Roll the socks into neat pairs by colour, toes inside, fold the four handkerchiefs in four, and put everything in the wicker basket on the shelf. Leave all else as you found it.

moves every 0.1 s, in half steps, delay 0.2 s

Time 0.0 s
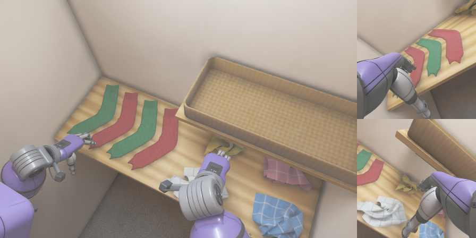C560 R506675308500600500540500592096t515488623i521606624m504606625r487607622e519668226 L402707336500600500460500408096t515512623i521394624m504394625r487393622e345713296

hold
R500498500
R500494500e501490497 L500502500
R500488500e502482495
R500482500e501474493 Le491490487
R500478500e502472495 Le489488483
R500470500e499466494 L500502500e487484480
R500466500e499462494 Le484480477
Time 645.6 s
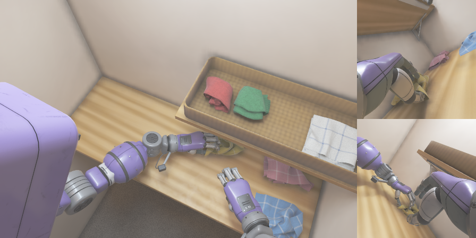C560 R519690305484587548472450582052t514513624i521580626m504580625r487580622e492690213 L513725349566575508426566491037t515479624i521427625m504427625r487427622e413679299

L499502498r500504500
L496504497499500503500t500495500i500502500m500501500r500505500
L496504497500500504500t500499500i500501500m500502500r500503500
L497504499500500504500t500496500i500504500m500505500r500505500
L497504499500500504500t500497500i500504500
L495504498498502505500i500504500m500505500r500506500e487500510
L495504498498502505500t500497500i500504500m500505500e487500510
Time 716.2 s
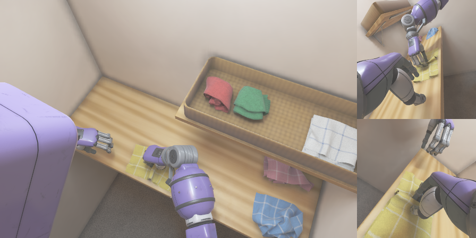C560 R462730336496600503411495545013t516535623i521563625m504565625r488562622e502679255 L415712344527596500404527499046t515484624i521422625m504422625r487422622e342674284

Rt501511496i500494498m500497499
Rm500498500
Ri499495499m500498500r500499500
hold
Rt501506498i499494498m500498499
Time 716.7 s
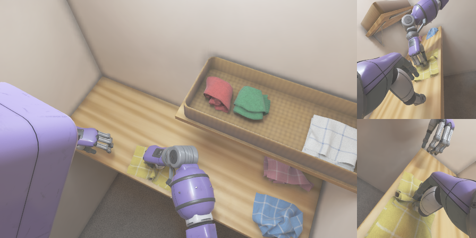C560 R462730336496600503411495545001t515545621i521559624m504562624r488559622e502680255 L415712344527596500404527499046t515484624i521422625m504422625r487422622e342674284

Rm500498499r500499500
hold
Rr500499500
R500500500499500498500t502507498i500493498
hold
R500498500499500498500
R500498500499500498500m500498500r500499500
R500498500t501507497
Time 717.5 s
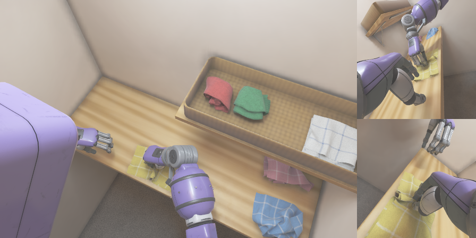C560 R462730335497600502411496545000t515545621i521559625m504560624r488557622e502679255 L415712344527596500404527499046t515484624i521422625m504422625r487422622e342674284

R498496501
Rt501508497i500492497m500497499r500499500
R500496500
hold
hold
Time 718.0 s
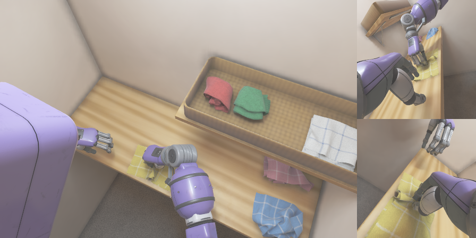C560 R462729335497600502411497545000t515545621i521559625m504560624r488556622e502679255 L415712344527596500404527499046t515484624i521422625m504422625r487422622e342674284

hold
R502500499498500497500
R502500499497500495500
R503498501496500493500t501503499i499494499m500499500r500501500
R503500498497500495500t500494502i499499500m500501501r500504500
R503500498t500488503i500503501m500502501r500506500
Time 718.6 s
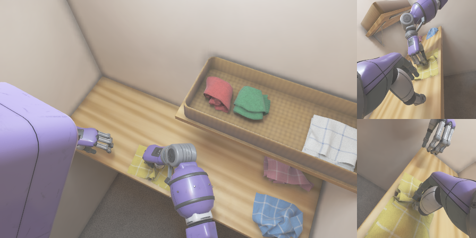C560 R463729335500600500411500545000t515545621i521559625m504559624r488556622e503679256 L415712344527596500404527499046t515484624i521422625m504422625r487422622e342674284

R505500497t500487503m500503501
R505500497t500489502i500506501m500504501r500505500
R505500497501500502500t500496500i500502500m500502500r500502500
R503500498t500496500i500504500m500504500r500504500
R503500498502500503500
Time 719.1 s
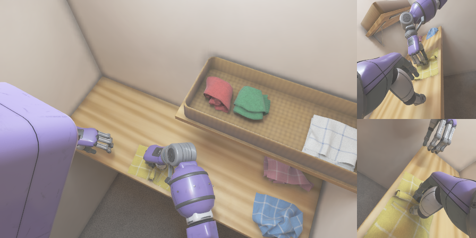C560 R464729335502600500411502545016t515531625i521563626m504563626r488563622e503679256 L415712344527596500404527499046t515484624i521422625m504422625r487422622e342674284

R505500497506500510500
R507502496509500520500
R507504496512500525500
R505506497512500525500t500502500i500499500r500498500
R502504499510500517500i500498500m500498500
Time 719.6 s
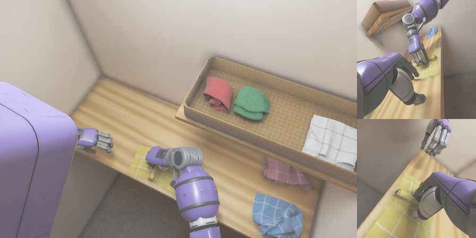C560 R465729334492600504411491545022t515528625i521566626m504566625r488566622e504680253 L415712344527596500404527499046t515484624i521422625m504422625r487422622e342674284

R498506501t500503500i500496500m500497500r500498500
R495508503t500504499i500497499m500499499r500495500
R495508503t501510497i499494498m500497499r500494500
R494508501t501515495i499491497m500496498
R494506501t501514496
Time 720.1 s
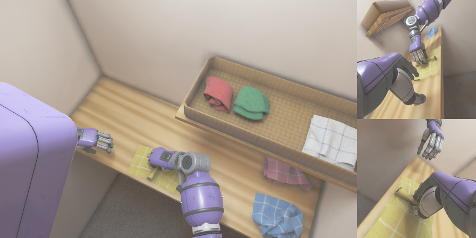C560 R464729335482598510413479544014t515534624i521562625m504564625r488562622e504681250 L415712344527596500404527499046t515484624i521422625m504422625r487422622e342674284

R495502503t501509497
R497500502m501498500r500499500
R497502502t501506498i500495499
Rm500498500r500499500
R497502502i500494498m500498499r500499500
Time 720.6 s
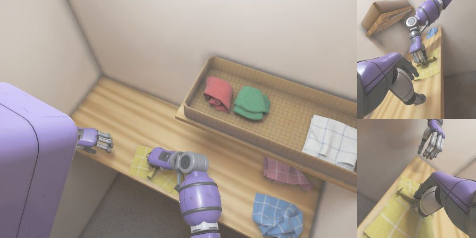C560 R463730335482598510412479544000t516543621i521558624m504560624r488558622e503681250 L415712344527596500404527499046t515484624i521422625m504422625r487422622e342674284

Rt501507498i500493498m500497500r500498500
R497500502498500497500m500497499
R498498501496500493500t501508497
R498496501495500491500t501509497i499492498m500497499r500499500
R498496501495500491500i499492497m500497499r500499500
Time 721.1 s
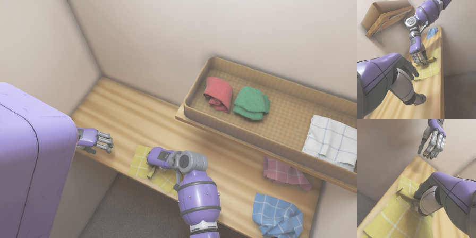C560 R463730335483598509412481544000t516543622i521557625m504559624r488556622e503681251 L415712344527596500404527499046t515484624i521422625m504422625r487422622e342674284

R498496501
Rm500497499r500498500
Ri500491497r500499500
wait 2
Rt501510496m500497499
Rt501511495
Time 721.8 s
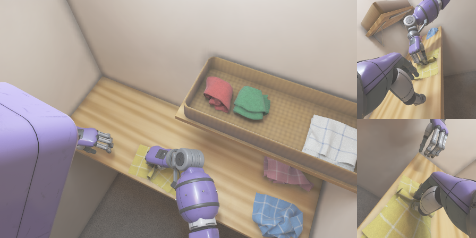C560 R463730335488599506411486544000t516544622i521557625m504557624r488554622e503680253 L415712344527596500404527499046t515484624i521422625m504422625r487422622e342674284

R500504500502500503500t501512495i499490496m500497499
R502508499503500505500r500499500
Rt501510496i499491497
R500504500499500498500t501509497
R498504501497500495500t500504499i500494498m501499500r500502500
R498502501496500493500t499496501i500499499m500502501r500506500
R500504500496500493500t499488502i500504500m500505501r500509500
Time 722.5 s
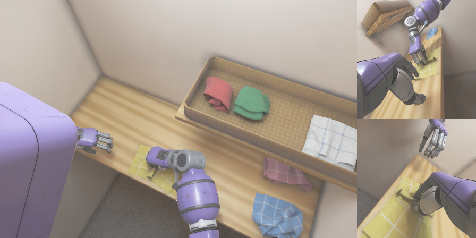C560 R463730335486599507412485544000t516544622i521558625m504557624r488553622e503680252 L415712344527596500404527499046t515484624i521422625m504422625r487422622e342674284

R500504500497500495500t499489502i500503500m500503501r500506500
R500504500497500495500t499483503i500508501m500507501r500507500
R499504498497500495500i500503500m500503500r500503500
R501504497497500495500t499480502i500506500m500506500r500506500
Rt499484502i500501500m500501500r500502500
